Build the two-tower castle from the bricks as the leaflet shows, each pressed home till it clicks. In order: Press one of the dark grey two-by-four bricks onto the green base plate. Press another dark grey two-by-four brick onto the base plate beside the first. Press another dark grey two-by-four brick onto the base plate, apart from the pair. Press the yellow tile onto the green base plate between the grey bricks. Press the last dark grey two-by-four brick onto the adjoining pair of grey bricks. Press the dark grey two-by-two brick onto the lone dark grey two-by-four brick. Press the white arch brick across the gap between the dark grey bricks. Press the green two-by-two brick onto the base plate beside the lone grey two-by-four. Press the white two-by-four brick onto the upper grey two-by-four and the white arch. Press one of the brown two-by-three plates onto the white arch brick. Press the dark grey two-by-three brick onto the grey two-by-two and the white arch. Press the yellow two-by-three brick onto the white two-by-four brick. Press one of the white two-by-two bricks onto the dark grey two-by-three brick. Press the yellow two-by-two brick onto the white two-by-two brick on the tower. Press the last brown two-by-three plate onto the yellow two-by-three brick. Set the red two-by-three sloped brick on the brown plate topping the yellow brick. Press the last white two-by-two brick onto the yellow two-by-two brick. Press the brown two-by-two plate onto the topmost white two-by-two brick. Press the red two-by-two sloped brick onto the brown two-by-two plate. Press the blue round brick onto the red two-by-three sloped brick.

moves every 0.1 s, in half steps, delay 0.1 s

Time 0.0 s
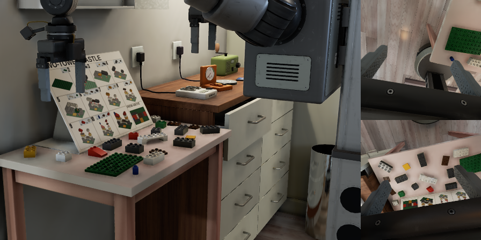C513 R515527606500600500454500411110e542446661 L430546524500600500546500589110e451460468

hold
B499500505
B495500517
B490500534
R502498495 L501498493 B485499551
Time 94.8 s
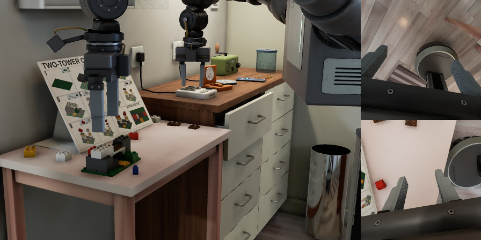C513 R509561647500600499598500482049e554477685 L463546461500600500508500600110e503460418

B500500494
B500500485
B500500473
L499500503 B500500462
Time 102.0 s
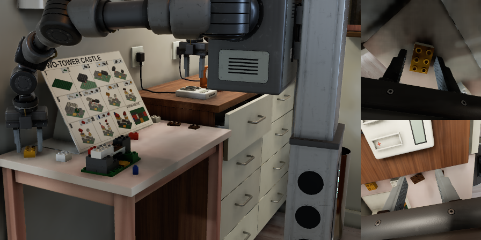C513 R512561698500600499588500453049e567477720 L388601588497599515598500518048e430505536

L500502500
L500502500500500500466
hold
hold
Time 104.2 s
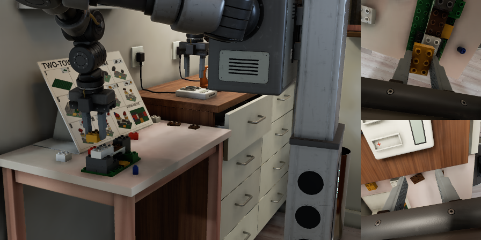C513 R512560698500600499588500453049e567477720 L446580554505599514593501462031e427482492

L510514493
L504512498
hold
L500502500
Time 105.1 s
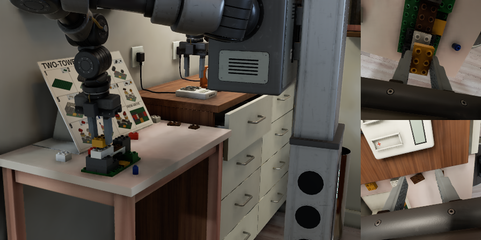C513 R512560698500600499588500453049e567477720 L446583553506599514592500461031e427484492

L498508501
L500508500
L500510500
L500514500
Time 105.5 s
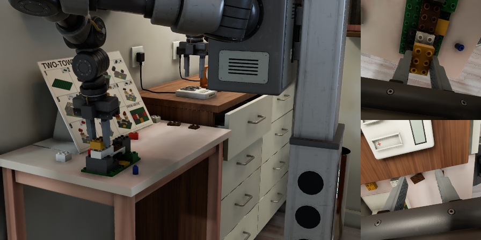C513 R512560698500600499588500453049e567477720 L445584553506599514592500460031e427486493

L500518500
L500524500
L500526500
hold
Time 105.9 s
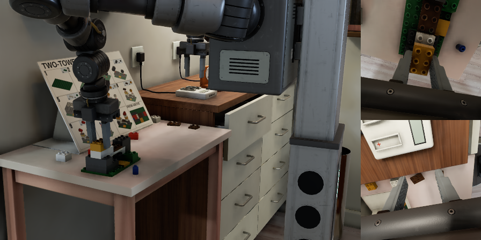C513 R513560698500600499588500453049e567477720 L446586553506599514592500460031e426486493

hold
hold
L500512500
L499504498500500500510e501494506
L500502500e500494504
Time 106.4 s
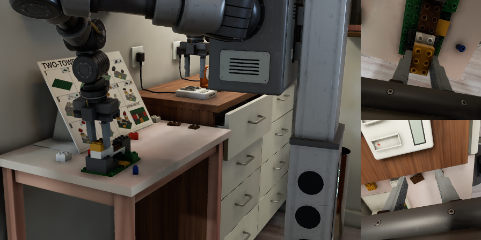C513 R513561698500600499588500453049e567477720 L446586553506599514592500460031e426486493

L500500500
L502498499
L502494499
L500480500
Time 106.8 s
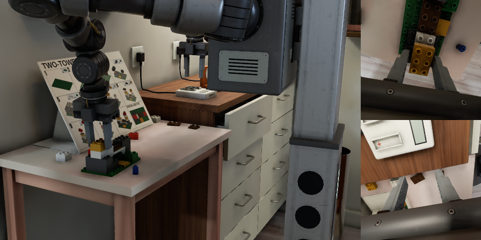C513 R512560698500600499588500453049e567477720 L446585553506599514592500460041e426486493

L497462504498500501500
L491450522496500502500
L483450543495500503507
L469476566493500503500
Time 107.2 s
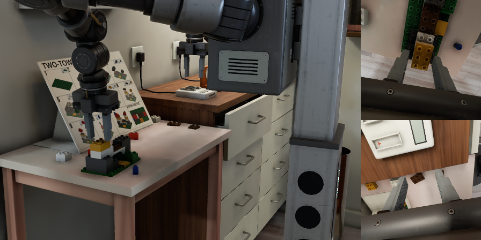C513 R512560698500600500588500453049e567477720 L444578556505599512592501460041e427478497

L456506580493500503500e497494592
L442528574492500502500
L427534561491500504500
L416536542491498504500
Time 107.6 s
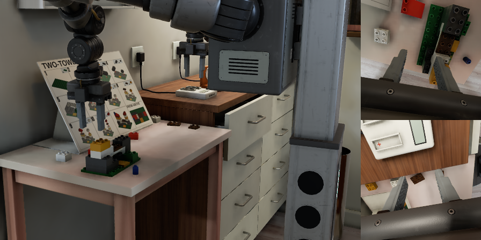C513 R512561699500600499588500453049e567477720 L434579571503600506592500460048e427480516

L412540529494498505500
L425548515495500504500
L446552508495500504500e503532539
L472546502
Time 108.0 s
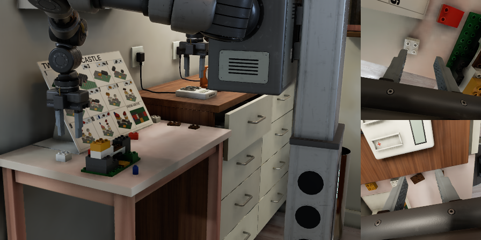C513 R512560698500600499588500453049e567477720 L418588577501600501592500460048e427487526

L489534501499500503500
L499520498
hold
hold
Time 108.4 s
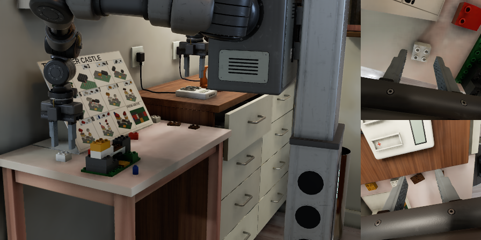C513 R512560698500600499588500453049e567477720 L415594577500600500592500460048e427490527

hold
L498516501
L498532501
L500536500
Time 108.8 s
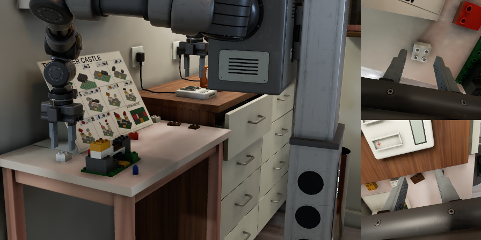C513 R512560698500600499588500453049e567477720 L415596577500600500592501460048e427493528

L500530500499500498460
L500518500500500500460
L502510499500500500460
L500502500500500500468
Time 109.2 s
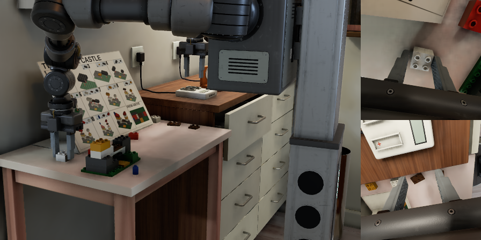C513 R512560698500600499588500453049e567477720 L415602578500600500592500461031e427496529

hold
hold
hold
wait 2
L504484498
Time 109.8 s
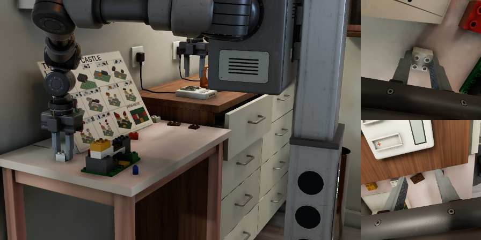C513 R512560698500600499588500453049e567477720 L415602578500600500592500460030e427496529

L511466499
L529450502
L555448503
L576452506e504456498
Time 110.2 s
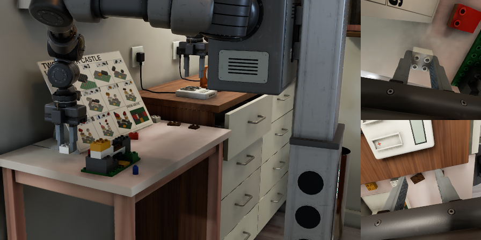C513 R512560698500600499588500453049e567477720 L423592578500600500592500461030e427490527

L590456508
L596462507
L594466506
L587470505
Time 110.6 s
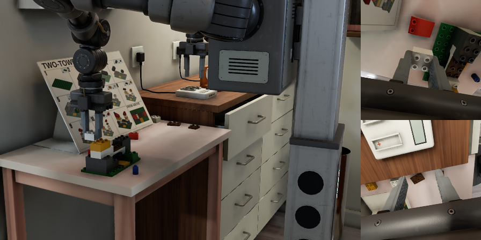C513 R512560698500600499588500453049e567477720 L441585579500600500592500461030e428483529

L579476507
L567484506
L553492504500502500500
L534504502
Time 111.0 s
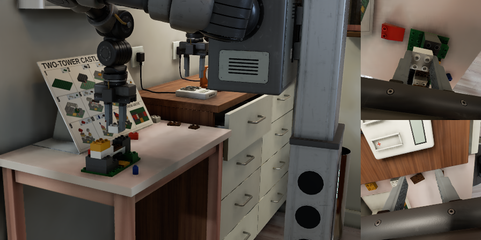C513 R512560698500600499588500453049e567477720 L455581581499600500592501460030e430481534

L519512502e502506514
L509514500e503504512
L502510499
L500506500
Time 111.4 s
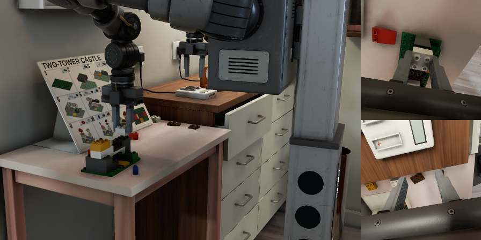C513 R512561698500600499588500453049e567477720 L458583581500600500592500460030e431482536

hold
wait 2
L499506498
L499514498
L499516498
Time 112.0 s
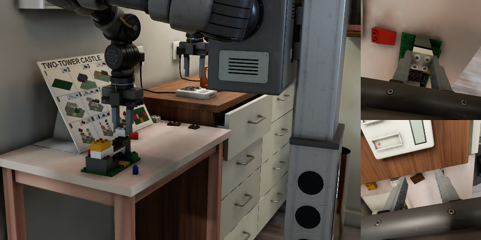C513 R512560698500600499588500453049e567477720 L457584581500600500592500460030e430483536

L500516500
L500520500
L500520500
hold
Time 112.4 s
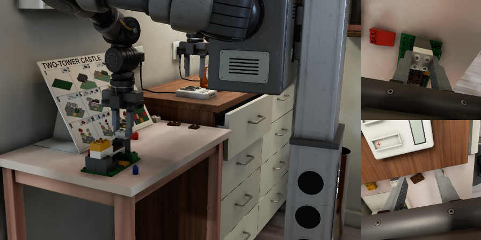C513 R513560698500600499588500453049e567477720 L457586581499600500592501460030e430484537

hold
R478510504496500502500 L499510498
R456520505495500503500 L499502498499498498511
R432530510491500504500
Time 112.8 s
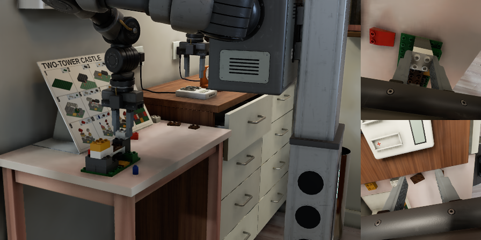C513 R509563699499600497588500453049e564478720 L457586581500600500592500460034e430484536

R417534511487500506500 L500498500500500500500
R406540511488500508500 L500480500
R399546510488500508500e422514490 L498460496
R401548505490502507500e414512483 L487446482
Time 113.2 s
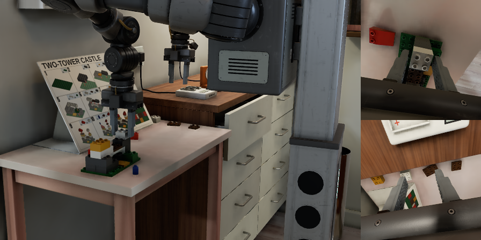C513 R489571701495599488588499453049e550481718 L457582580500600500592500460041e430481535

R407546500494502505500e418520481 L477440465
R420544496 L469440444
R435544498 L471444430
R446548508503502501500 L487446422
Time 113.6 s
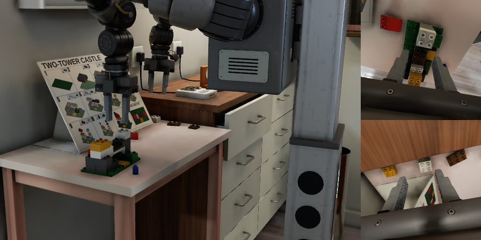C513 R474580701493599485588499452049e533485714 L452571572500600500592500460041e429471521

R450550515504502500500 L507446421e508452419
R449544520506500499500 L520452431
R449538522505498497500 L527460441
R449524520505496497500 L524470458
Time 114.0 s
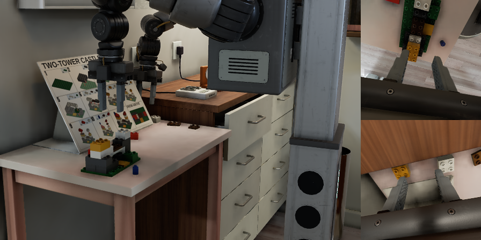C513 R463589704494599488588500452049e520492708 L454560557500600500592500460041e431462506

R455514512506496499500 L517480470
R470512507504498500500e471518481 L510490484
R488516503e487520491
R496512502502500499500e492516497
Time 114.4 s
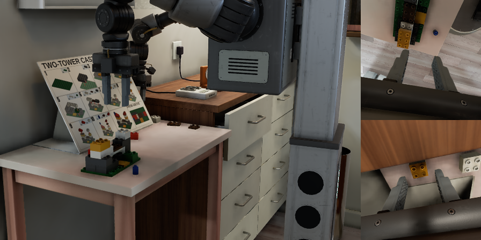C513 R455593707495599491589500454049e513496704 L457557551500600500592500460041e432460502

Re496504500
hold
hold
hold
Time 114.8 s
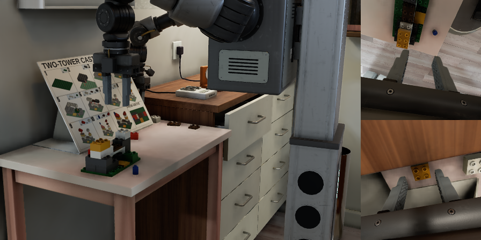C513 R455594707496600491589500454049e513496703 L457557551500600500592500460041e432460503

hold
R503518501
R502534499498502501500
R502538499
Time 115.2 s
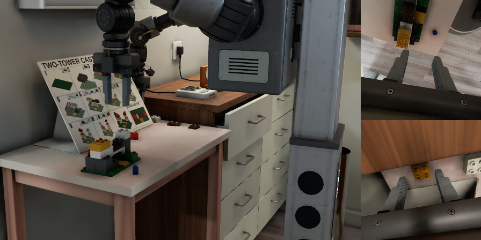C513 R455596707496600491589500454049e513499703 L457557551500600500592500460041e432460503

R500528500500500500460
R502518499500500500460
R499510498500500500460
R500504500500500500460
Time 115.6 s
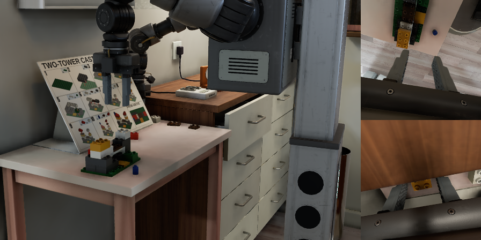C513 R455602707495599491588500453039e512502703 L457557551500600500592500460041e432460503

R500500500500500500469
hold
hold
hold
hold
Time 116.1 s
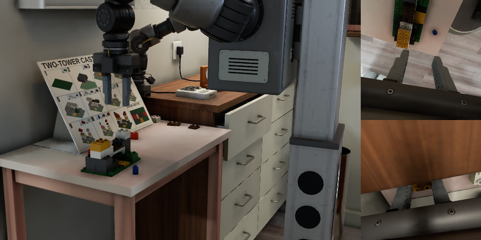C513 R455602707495599491588500453031e512502703 L457557551500600500592500460041e432460503

R500488500
R502476499
R516470497499500503500
R535472494495502504500
R546472485493502503500
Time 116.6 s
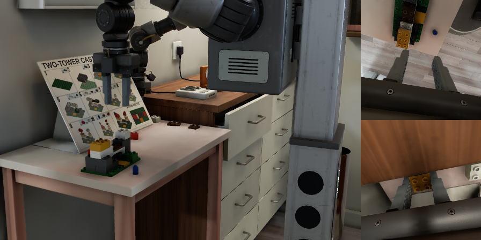C513 R457597706494599490588500453031e517498707 L457557551500600500592500460041e432460503

R551476476494502501500e552476531
R553480471
R555484467500502500500
R556486469502502499500
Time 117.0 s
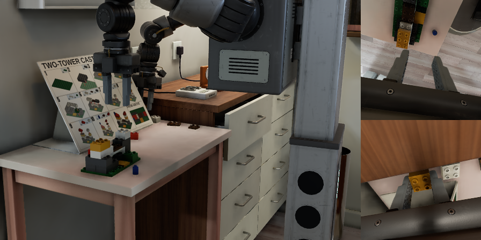C513 R468593701493599488588500452031e529494713 L457557551500600500592500460041e432460503

R557488471
R549492468503498496500
R537496465
R519500469503496496500
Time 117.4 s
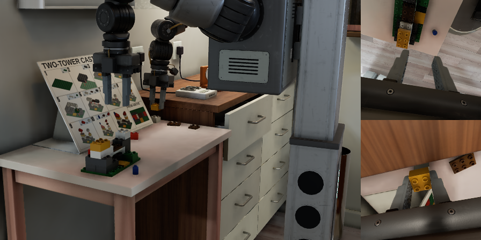C513 R479590695494599490588500452031e536493716 L457557551500600500592500460041e432460503

R508500474
R504500485502498499500
R502500495
hold
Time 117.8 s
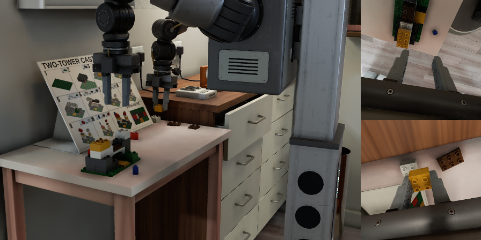C513 R481590690495599491588500453031e535493716 L457557551500600500592500460041e432460503

hold
B499500500
B493500501
B480500502
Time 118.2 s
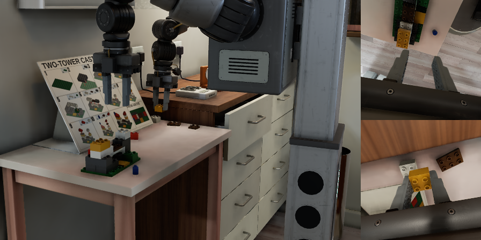C513 R481591690495599491588500453031e536493715 L457557551500600500592500460041e433460502

B466500504
B454500505
B445500506
B439500507
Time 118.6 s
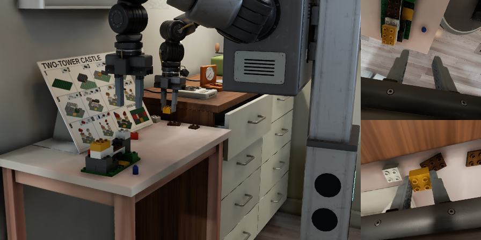C513 R494591684495599491589500454031e551493708 L472557544500600500592500461041e451460494

B437499507
B439499507
B444500505
R500500500 B453500503
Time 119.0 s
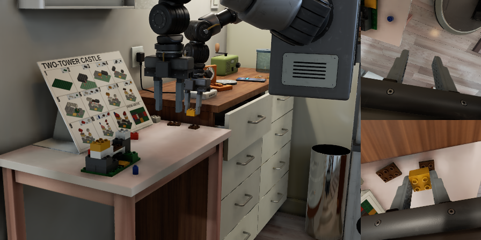C513 R516590672495599491590500456031e571493698 L497557532500600500593500463041e476460482

B464500503
B478500503
B492500503
B499500512
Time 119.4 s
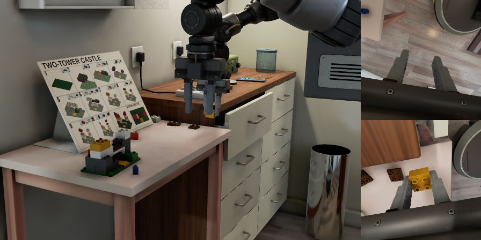C513 R528590667495599491590501457031e580493694 L510556527499600500593501464041e486460477

B501500527
R497500499 L499500498 B501500544
R499496494 L503498492 B500500558
B500500566
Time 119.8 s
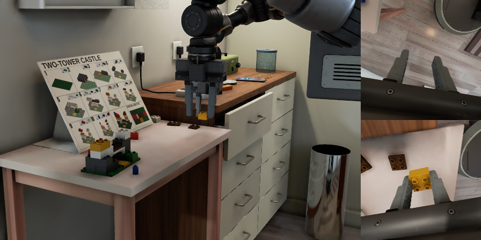C513 R515591659496599490594500465031e562493690 L510557518500600500596500472041e494460463

B500500569
B500500567
B500500560
B500500549
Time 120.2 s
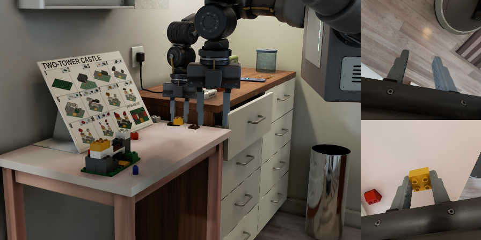C513 R494591637498599490599500485031e534493677 L517557498500600500600500492041e511460442

B500500535
R501500502 L501500502 B500500517
hold
R503502505 L498500505
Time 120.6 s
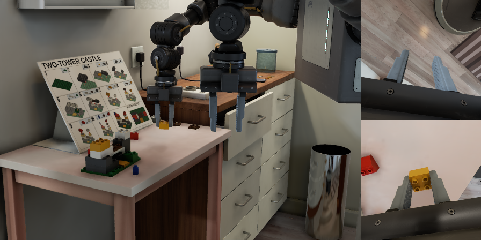C513 R486590626499599490600500493031e525493671 L521557489500600500600500501041e518460435

hold
hold
hold
R496482491
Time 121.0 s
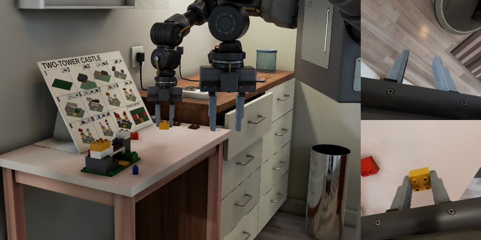C513 R486591627499599490600500493031e525493672 L521557490500600500600500501041e518460436

R489466481500502500500
R472462456500508500500
R456468430500514500500
R445472411502518499500
